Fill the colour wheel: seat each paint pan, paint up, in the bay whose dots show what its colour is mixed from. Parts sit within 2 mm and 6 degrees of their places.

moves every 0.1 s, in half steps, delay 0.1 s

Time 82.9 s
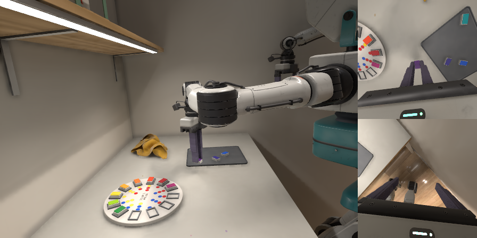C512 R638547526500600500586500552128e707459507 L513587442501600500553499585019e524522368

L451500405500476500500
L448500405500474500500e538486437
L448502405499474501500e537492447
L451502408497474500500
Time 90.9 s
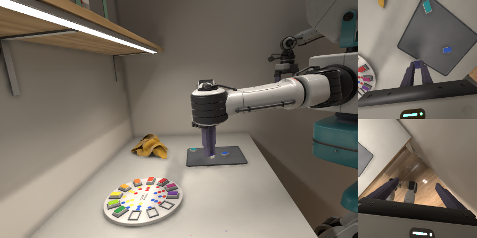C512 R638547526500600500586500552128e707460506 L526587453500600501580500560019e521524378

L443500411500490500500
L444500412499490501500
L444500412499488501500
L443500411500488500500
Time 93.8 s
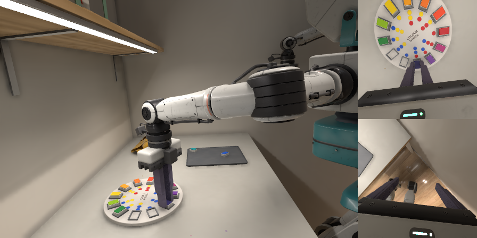C512 R638547526500600500586500552128e707459507 L487594390500600500560500580019e542515340

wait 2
L500504500500500500510
L500502500500500500509
hold
L500498500
L501494501
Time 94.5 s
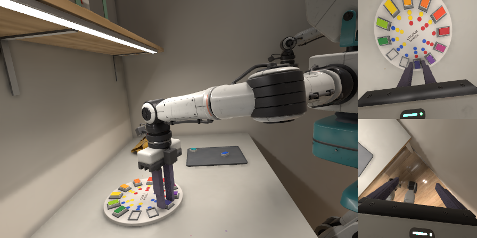C512 R638547526500600500586500552128e707460507 L487594390500600500560500580029e542515340

L500490500
L500480500
L501470501500502500500
L506472508500510500500
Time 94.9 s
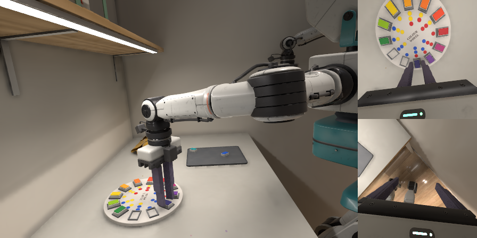C512 R638547526500600500586500552128e707460507 L487591390500600500560500580028e543515340

L512480519500520500500
L523490537500530500500
L534498552500534500500
L543500560499536499500
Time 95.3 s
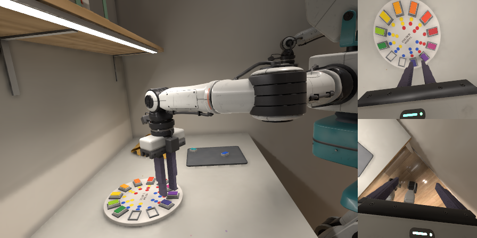C512 R638547526500600500586500552128e707460507 L490587394500600500571500571028e542515340

L546500565499538499500
L545500567501536499500
L545500567501536499500
L546500565500536500500
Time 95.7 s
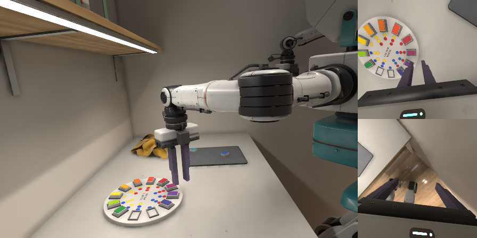C512 R638547526500600500586500552128e707460507 L499587408500600500588500548028e538515344

L548500567500536500500
L546500568501536499500
L545500567501538499500
L545500567500538500500
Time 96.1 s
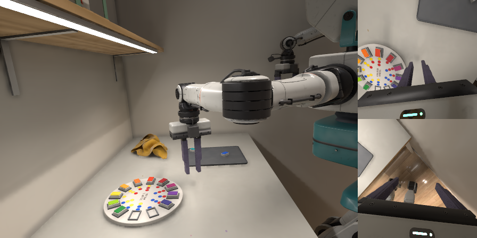C512 R638547526500600500586500552128e707459507 L510587423500600500598500522028e532518352

L545500567500536500500
L546502565501536499500
L548502567501536499500
L546500568500536500500e473512567
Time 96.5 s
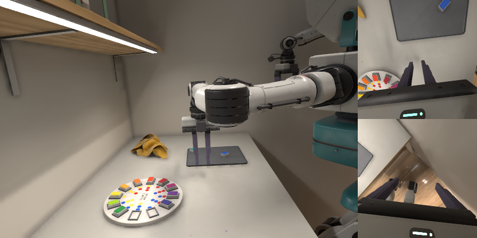C512 R638547526500600500586500552128e707459506 L518587436500600500600500497028e526521363

L545498567500536500500e476508569
L545498567501536499500
L545500567501536499500
L545500567500536500500
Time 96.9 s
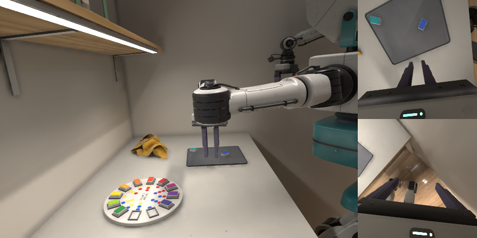C512 R638548526500600500586500552128e707460506 L530587453500600500594500466028e520524379

L548502567500536500500
L548504567501536499500
L543506563501538499500
L537512555501536501500
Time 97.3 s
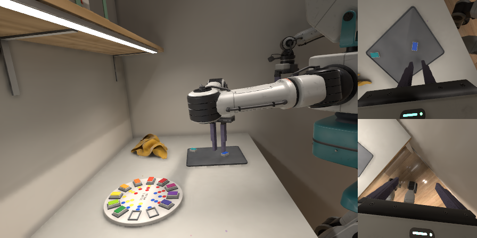C512 R638547526500600500586500552128e707460506 L541587468500600499581499441028e519526397

L529518545501532501500
L520516529501524499500
L509512514501514499500
L502510504
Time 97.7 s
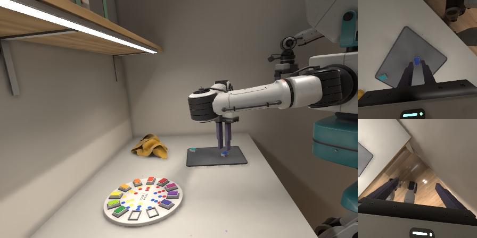C512 R638547526500600500586500552128e707460506 L547590478500600500564500423028e520529408

L500508500500502500500
L500506500
hold
hold
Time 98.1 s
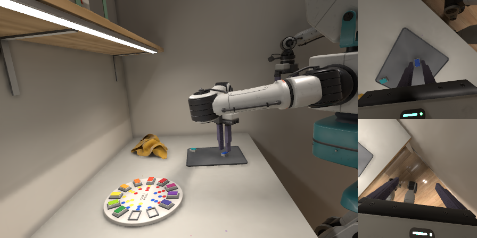C512 R638547526500600500586500552128e707460506 L547592478500600500562500421028e520529409

hold
L500508500
L500516500500498500500
L500516500
L501514501500500500486
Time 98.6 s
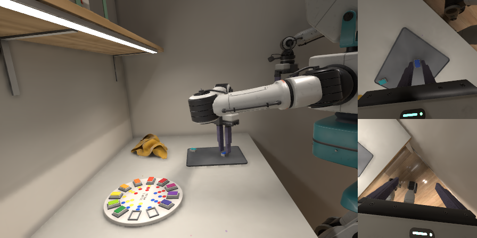C512 R638547526500600500586500552128e707460506 L547594479500600500562499422028e520530409

L501510501
L500504500
hold
hold
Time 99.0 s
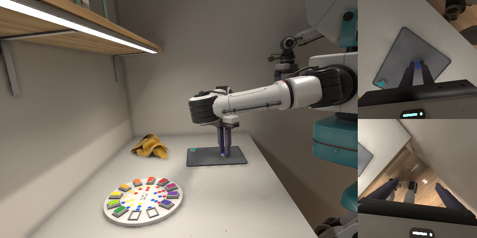C512 R638547526500600500586500552128e707460506 L548596479500600500562499422019e520531409

L500500500
L500500500500500500494
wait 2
L500482500
L499464499500498500500
L491458489500492500500
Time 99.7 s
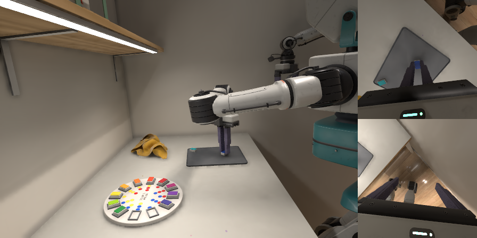C512 R638547526500600500586500552128e707460506 L548593479500600500562500422019e520530409

L482464476500484500500
L466478454500476500500
L452492433500470500500e494484420
L443498420500468500500
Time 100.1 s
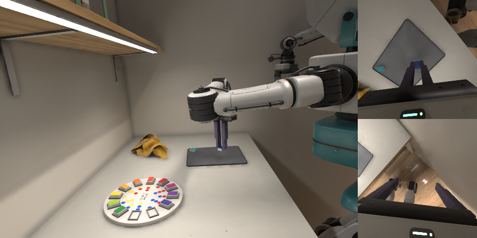C512 R638547526500600500586500552128e707460506 L542587471500600500573500431019e519527402

L437500414500470500500
L436502413497470500500
L436500413497468500500
L436498413500468500500
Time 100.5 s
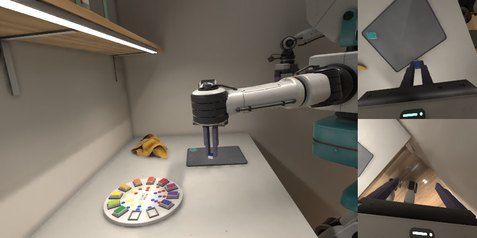C512 R638547526500600500586500552128e707459507 L528587452500600500587500451019e520524380

L437500411500470500500
L437502411499470501500
L436500413499470501500
L436500413499470501500
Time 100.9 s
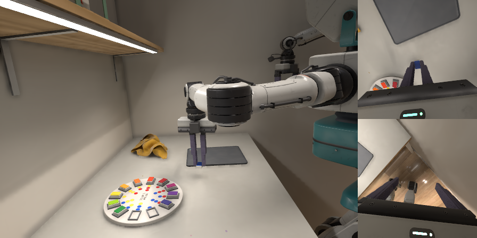C512 R638547526500600500586500552128e707459507 L514587432500600500596500473019e527520360

L436500413500470500500e534490447
L436500413500470500500
L436500413499468501500
L436500413497468500500
